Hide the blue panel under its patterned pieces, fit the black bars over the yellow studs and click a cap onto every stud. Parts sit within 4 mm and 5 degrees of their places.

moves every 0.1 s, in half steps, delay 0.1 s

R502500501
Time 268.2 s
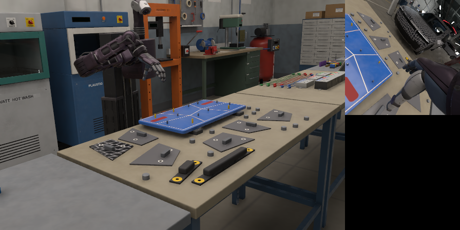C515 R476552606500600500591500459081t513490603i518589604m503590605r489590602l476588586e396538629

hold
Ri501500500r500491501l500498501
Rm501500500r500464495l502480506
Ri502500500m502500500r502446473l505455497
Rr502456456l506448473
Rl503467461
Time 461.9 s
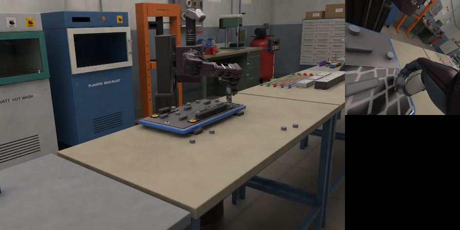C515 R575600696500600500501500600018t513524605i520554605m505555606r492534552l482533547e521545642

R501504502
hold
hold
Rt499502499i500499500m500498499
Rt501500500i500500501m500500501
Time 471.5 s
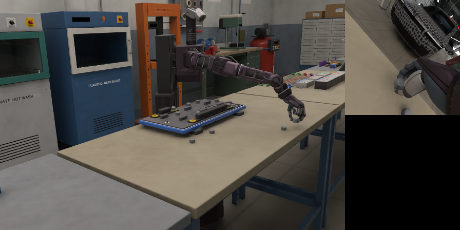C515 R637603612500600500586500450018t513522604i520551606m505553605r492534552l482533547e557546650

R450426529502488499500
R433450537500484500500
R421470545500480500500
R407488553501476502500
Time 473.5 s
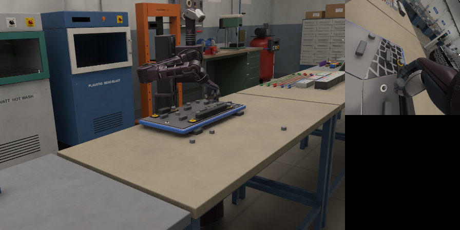C515 R543591664501600499595500532017t513522604i520551605m505553605r492534552l482534547e460554676

R489502508501496502500e491494511
Re502498499
hold
R503500500
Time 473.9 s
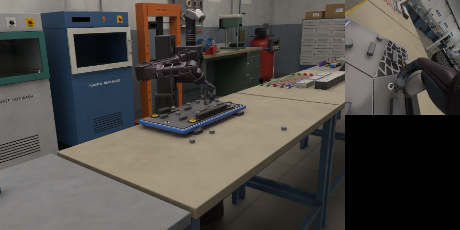C515 R542592665500600500594500533018t513521605i520551605m505552605r492534552l482534547e459554677

hold
hold
R503500500
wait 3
R505514504
R508528504
R508532504
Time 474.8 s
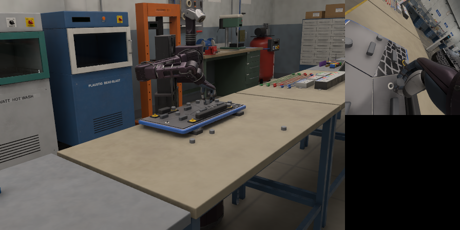C515 R542594665500600500594500533018t513521605i520551605m505552605r492534552l482534547e459554677

R504530502
R502528503
R502524503
R501514502
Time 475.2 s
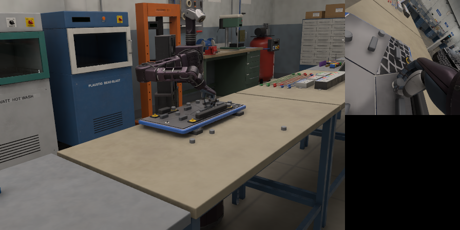C515 R542599665500600500594500533018t513521605i520551605m505552605r492534552l482534547e459555677

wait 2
Rt499504499i500499499m500498499
Rt500501500i500499500m500499500
Rt500499500i500501500m500501500
Rt500497500i500503500m500503500
Rt500495500i500505500m500505500
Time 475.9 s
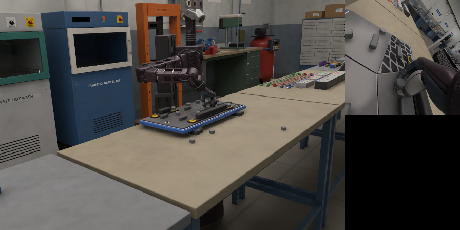C515 R542601665500600500594500533020t513520605i520552605m505553605r492534552l482534547e459556677

Rt500495500i500509500m500507500r500500502l500500501
Rt500499500i500507500
Rt499501500l500499502
R504498502t499502499r500500502l500499502
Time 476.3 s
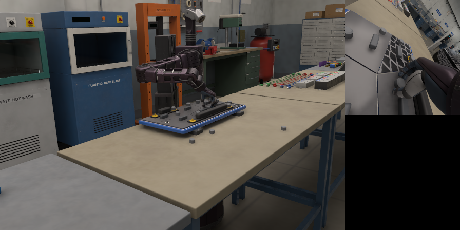C515 R542601665500600500594500533031t513517605i520560605m505560605r492534554l482533548e459556677

R501482502
R500468500t500507500i500495500m500495500l500500501e500496500
R499470498t500505500
R500484500i500495500
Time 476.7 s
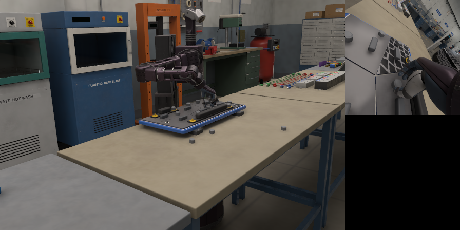C515 R542597665500600500594500533025t513521605i520558605m505558605r492534555l482533550e459555677

R500494500t500504500i500495500m500495500
Rt500504500i500495500m500495500
R503500500t500504500i500495500
Rt500504500i499494500m500495500
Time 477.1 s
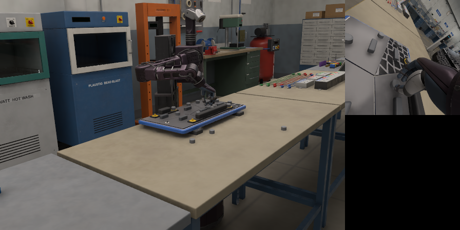C515 R542596664500600500594500533014t513526605i520552605m505552605r492534555l482533550e459554677

R504504502t500504500i499494500m500495500
R502506503t500504500i500494500m500495500
R501508502t500505500i500494500m500495500
R501508502t500505500m500495500
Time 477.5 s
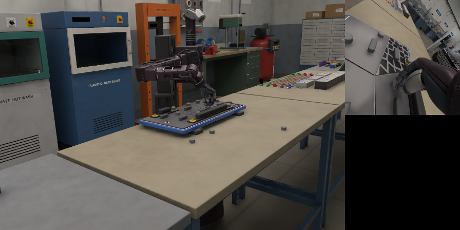C515 R542597664500600500594500533003t513530605i520545606m505546605r492534555l482533550e459555677

R503512500t500505500
R501518502m500499500
R501526502t501508497i499495498m500497498r500500499
R502530499l500500499
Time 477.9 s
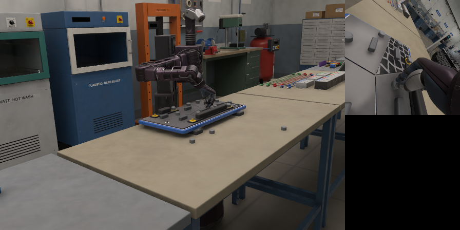C515 R542597665501600499594499533000t513533605i520542606m505542605r492534555l482533550e459555677

R502532499r500500498
hold
hold
R499514498
R500498497t501509497m500501500l500500499e500506503
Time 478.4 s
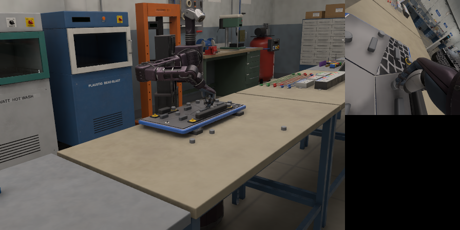C515 R542598665501600499594500533000t512531605i520541605m505540604r492534554l482533549e459555677

R505482494501500502500t500502499i500502500m500506501
R514466492500504500500t500489501i501515502m501515502r500500501l500500501
R533462481500508500500t500480501i500522501m500517501r500500502
R554470466500512500500t500481500i500519500m500519500
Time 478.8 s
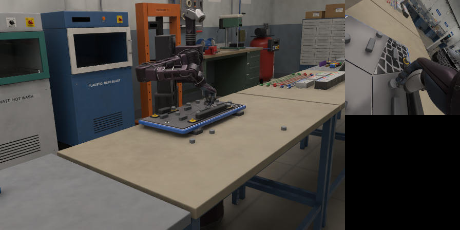C515 R543594663500600500595500532001t513532604i520544606m505547605r492534554l482533548e460554676

R576482445500518500500i499513499m500512500
R591492434500522500500e572488425
R597496429498524501500e580490427
R597498429497524500500e582490436
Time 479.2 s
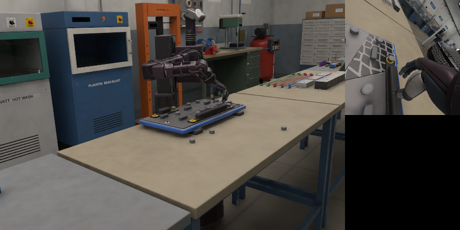C515 R559590651500600501598500519039t513514604i520565605m505565605r492534555l482533550e475550659

R595500431499524498500e585488443
R594500429499524498500
R596500428497526500500
R596500428497526500500
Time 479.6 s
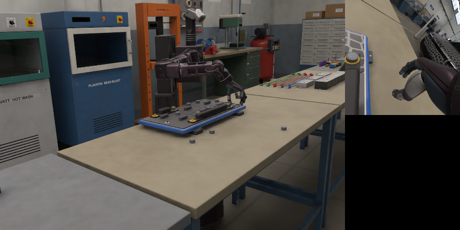C515 R578590636500600501600500503040t513513604i520565605m505565605r492534555l482533550e493547648

R597504429497524500500
R596506428499524498500
R594510429497524500500
R593514430497524500500
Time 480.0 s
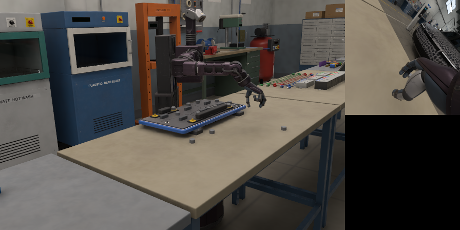C515 R598591621500600501599500485040t513513604i520565605m505565605r492534555l482533550e514544642

R593518430497524500500
R589524432499524498500
R575524443497520500500
R554520458497514500500e585504515
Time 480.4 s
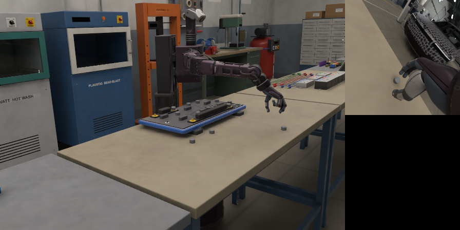C515 R614594609500600501596501471040t513513604i520565605m505565605r492534555l482533550e532544642

R528510477497508500500
hold
hold
R497498500
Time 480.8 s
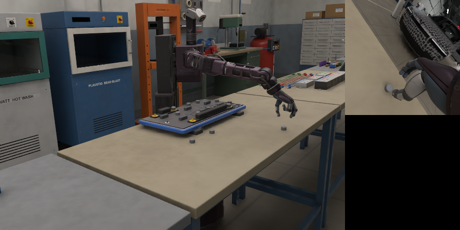C515 R622597603500600501594501465040t513513604i520565605m505565605r492534555l482533550e543544644

hold
hold
hold
hold
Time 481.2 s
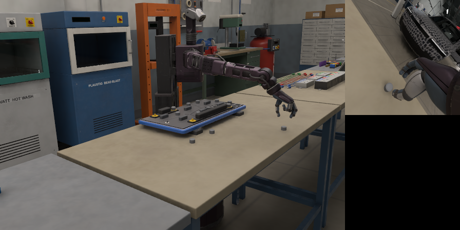C515 R622597602500600500594500465040t513513604i520565605m505565605r492534555l482533550e544544644

R498498504
R496496505
R495496504
hold
hold
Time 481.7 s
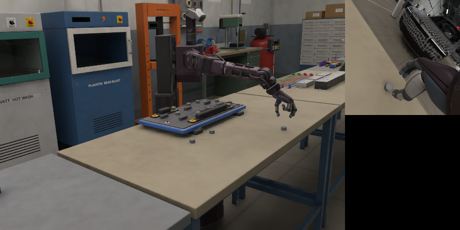C515 R621597603500600500594500465040t513513604i520565605m505565605r492534555l482533550e543544644

hold
R500518503t500503500i500498500m500499500
R500538503t500504500m500498500r500500499l501500499
R501552504t500503500r499500500l501500500
R502556503t500503500i500498500m500498500r500500499l500500499
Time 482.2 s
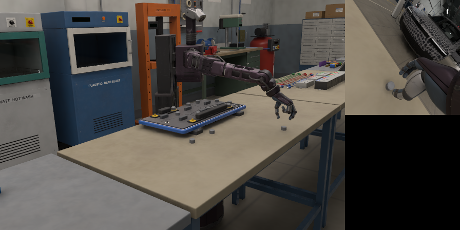C515 R621601603500600500594500465037t513515604i520564605m505564605r492534555l482533549e543545644

R500548503t500499500i500499500m500499500r500500501l500500501
R498536504500502500500t500499500
R498516504
R498504501
